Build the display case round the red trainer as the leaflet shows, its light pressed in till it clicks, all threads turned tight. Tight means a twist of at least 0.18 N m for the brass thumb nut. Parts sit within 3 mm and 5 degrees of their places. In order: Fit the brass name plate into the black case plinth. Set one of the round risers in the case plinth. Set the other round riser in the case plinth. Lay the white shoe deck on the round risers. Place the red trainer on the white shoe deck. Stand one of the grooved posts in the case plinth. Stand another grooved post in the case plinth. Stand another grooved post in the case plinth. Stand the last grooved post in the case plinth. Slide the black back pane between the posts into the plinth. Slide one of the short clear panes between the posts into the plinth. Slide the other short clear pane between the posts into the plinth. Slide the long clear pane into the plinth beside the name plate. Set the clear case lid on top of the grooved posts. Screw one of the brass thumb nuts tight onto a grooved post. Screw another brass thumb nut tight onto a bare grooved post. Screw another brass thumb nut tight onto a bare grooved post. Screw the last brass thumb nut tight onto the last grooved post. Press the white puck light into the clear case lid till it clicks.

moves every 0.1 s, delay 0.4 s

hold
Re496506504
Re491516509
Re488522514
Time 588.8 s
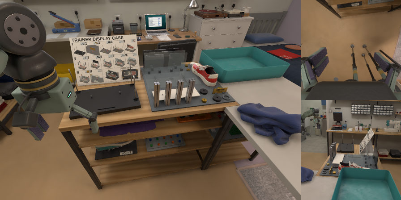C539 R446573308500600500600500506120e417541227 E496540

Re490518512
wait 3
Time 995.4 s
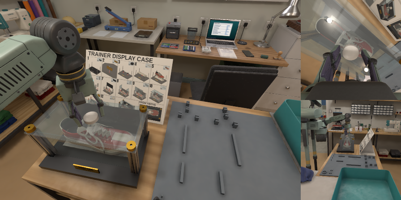C540 R448584330500600500590500543059e415550250 E509541

R496466482
R497476486
R499486491
R499494496e500501502
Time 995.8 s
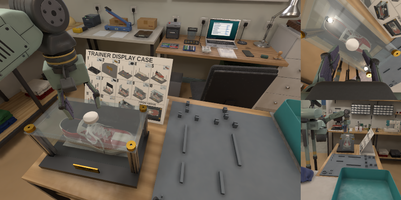C540 R448570326500600500590500543070e417543248 E509541

hold
hold
hold
hold
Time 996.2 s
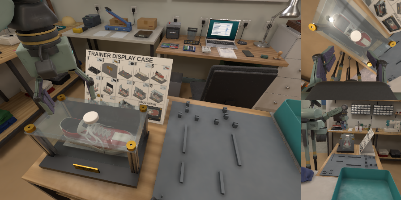C540 R447558320500600500590500543089e419540245 E509541

hold
hold
R500501500
hold
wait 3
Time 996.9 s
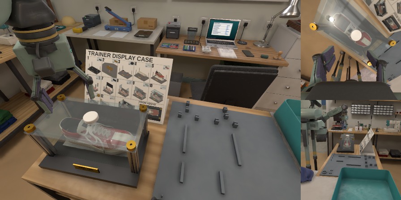C540 R447558320500600500590500543089e419540245 E509541

hold
hold
hold
hold
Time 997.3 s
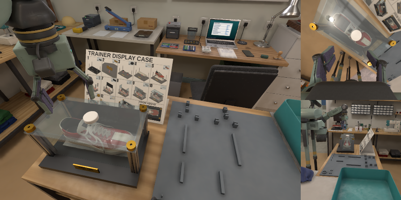C540 R446558320500600500590500543089e419540245 E509541

hold
hold
hold
hold
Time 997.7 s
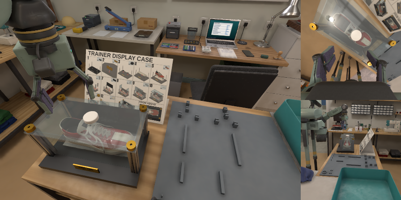C540 R446558320500600500590500543089e419540245 E509541

done
